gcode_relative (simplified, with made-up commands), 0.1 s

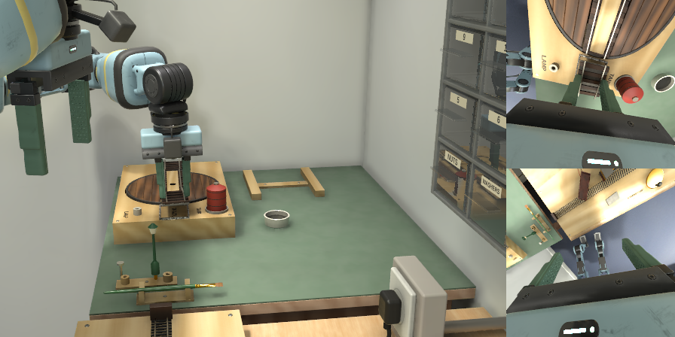R 421 -95 1119, 0 0 -100, 0 -100 0, 110. L 415 398 889, 2 0 -100, 95 31 2, 35. Base. Camera 721 -743 1316, -13 94 -31, 99 13 0

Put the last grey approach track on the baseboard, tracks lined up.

T2 G91 G1 X-1.0 Y0.0 Z-2.4 A0.0 B0.0 C-0.9 S28.7
